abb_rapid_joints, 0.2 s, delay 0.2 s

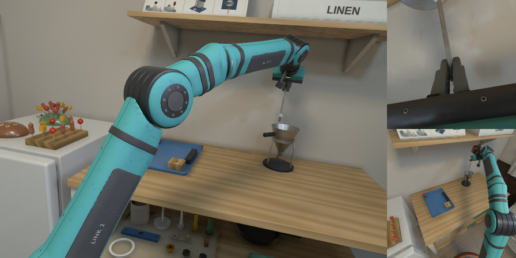R joints 29 25 55 26 55 -32, 962 -401 356, 78 -2 -63, 4 100 1, 7. Camera -147 -384 439, 91 31 -27, 34 -94 9
MoveAbsJ [28.6,24.9,54.9,25.7,54.7,-32.3], vmax, fine, tool0;
g_MoveTo 7.1;

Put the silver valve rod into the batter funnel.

MoveAbsJ [30.4,29.8,48.4,29.5,58.6,-37.2], vmax, fine, tool0;
g_MoveTo 0.2;
